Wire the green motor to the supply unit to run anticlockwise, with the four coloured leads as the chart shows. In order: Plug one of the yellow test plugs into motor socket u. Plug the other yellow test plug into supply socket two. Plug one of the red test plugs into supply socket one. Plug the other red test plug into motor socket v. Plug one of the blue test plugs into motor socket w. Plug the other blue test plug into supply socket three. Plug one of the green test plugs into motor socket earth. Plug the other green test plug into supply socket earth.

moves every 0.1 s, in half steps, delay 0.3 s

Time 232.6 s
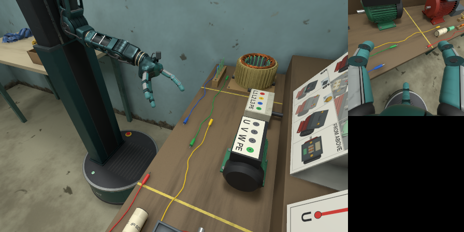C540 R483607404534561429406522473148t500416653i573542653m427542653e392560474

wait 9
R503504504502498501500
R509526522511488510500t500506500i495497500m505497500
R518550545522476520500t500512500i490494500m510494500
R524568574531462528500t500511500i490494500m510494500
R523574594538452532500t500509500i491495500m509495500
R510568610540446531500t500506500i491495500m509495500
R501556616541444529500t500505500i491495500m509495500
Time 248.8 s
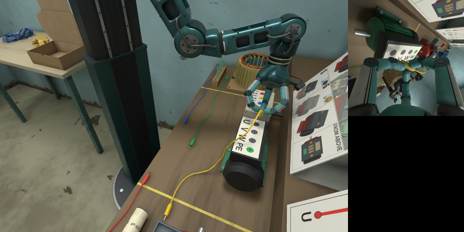C540 R561599363464571439465429439011t500490632i513508636m486508636e511553398

R495446506499498497500
R488440519496496485500
R476458531497494474500
R463490544505488462500
R456520552513480455500
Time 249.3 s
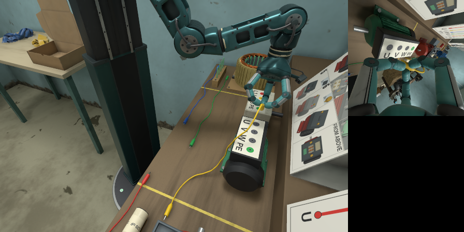C540 R561592364467571438464430439011t500490632i513508636m486508636e510553399

R458540549518478444500
R462546541525478441500
R464550538533478443500
R465556539539480448500
R468560538544482459500
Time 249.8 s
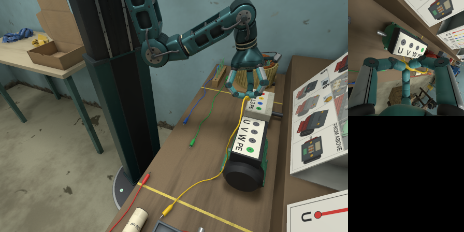C540 R553594375506583444450454427011t500490632i513508636m486508636e484562403

R471564537551484474500
R481554529546488489500
R492530516526494497500
R500510504509498500500
hold
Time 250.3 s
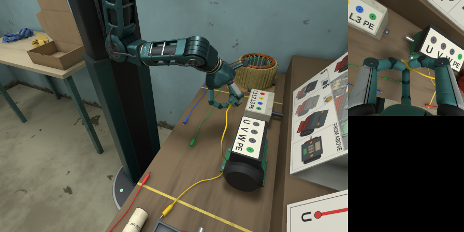C540 R545609386543588482454504411011t500490632i513508636m486508636e455561413

hold
hold
hold
hold
hold
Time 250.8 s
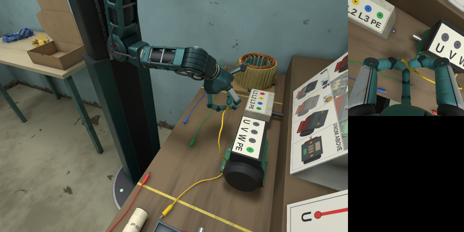C540 R545611388543589489456511411011t500490632i513508636m486508636e457561414

hold
hold
hold
hold
hold
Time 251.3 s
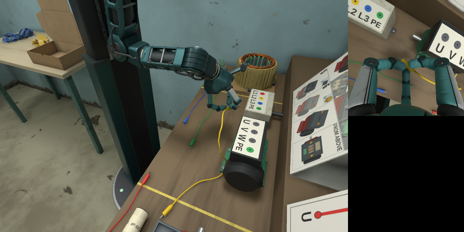C540 R545611388543589489456510411011t500490632i513507636m486508636e457561414

hold
hold
hold
hold
hold
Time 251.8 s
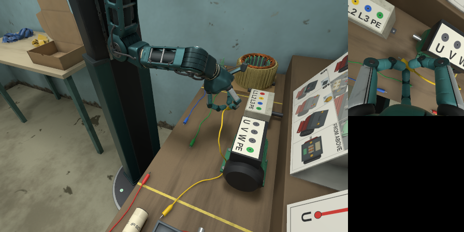C540 R545611388543589489456510411011t500490632i513507636m486508636e457561414

hold
hold
hold
hold
hold
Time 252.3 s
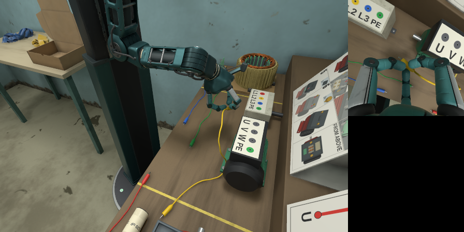C540 R545611388543589489456510411011t500490632i513507636m486508636e457561414

hold
hold
hold
hold
hold
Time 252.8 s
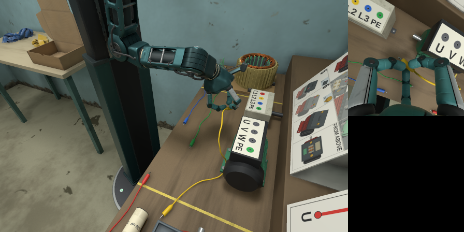C540 R545611388543589489456510411011t500490632i513507636m486508636e457561414

hold
hold
hold
hold
hold
hold
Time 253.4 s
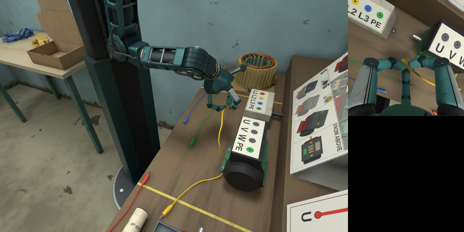C540 R545611388543589489456510411010t500490632i513507636m486508636e457561414

hold
hold
hold
hold
hold
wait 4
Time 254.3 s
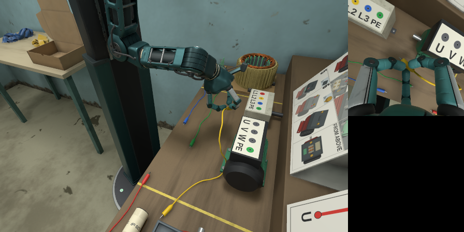C540 R545611388543589489456510411010t500490632i513507636m486508636e457561414

hold
hold
hold
hold
hold
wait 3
